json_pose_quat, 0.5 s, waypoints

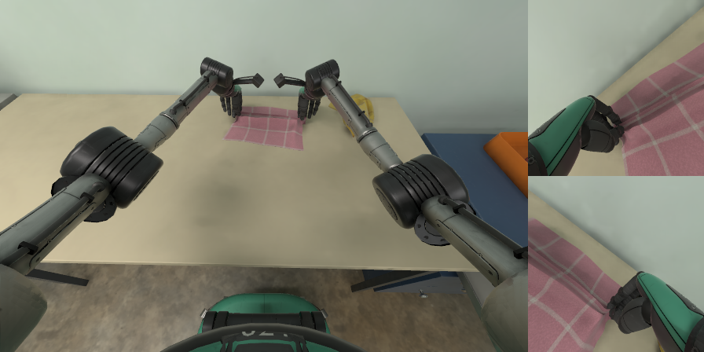R 727 -133 817, -1 0 -100, 100 -7 -1, 0, tips 13 40 122, 22 48 125, 3 48 126, -13 47 121, -27 49 109. L 744 98 815, -1 1 -100, -100 6 1, 0, tips 21 -48 121, 22 -60 126, 5 -35 119, -13 -47 122, -28 -49 109. Base. Head 0 45. Camera 148 0 1254, 58 0 -81, 0 -100 0
{"right": {"position": [0.727, -0.133, 0.817], "rotation": [0.001, -0.731, -0.682, 0.004], "gripper": 0.000, "thumb": [0.013, 0.040, 0.122], "index": [0.022, 0.048, 0.125], "middle": [0.003, 0.048, 0.126], "ring": [-0.013, 0.047, 0.121], "little": [-0.027, 0.049, 0.109]}, "left": {"position": [0.744, 0.098, 0.815], "rotation": [0.000, 0.686, -0.728, -0.005], "gripper": 0.000, "thumb": [0.021, -0.048, 0.121], "index": [0.022, -0.060, 0.126], "middle": [0.005, -0.035, 0.119], "ring": [-0.013, -0.047, 0.122], "little": [-0.028, -0.049, 0.109]}, "base": [0.000, 0.000, 0.000], "head": [0.001, 0.786]}

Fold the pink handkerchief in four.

{"right": {"position": [0.727, -0.133, 0.830], "rotation": [0.001, -0.731, -0.682, 0.005], "thumb": [0.020, 0.076, 0.100], "index": [0.018, 0.024, 0.110], "middle": [0.005, 0.034, 0.118]}, "left": {"position": [0.744, 0.097, 0.825], "rotation": [0.000, 0.686, -0.728, -0.006], "thumb": [0.023, -0.078, 0.100], "index": [0.019, -0.033, 0.113], "little": [-0.027, -0.049, 0.109]}}
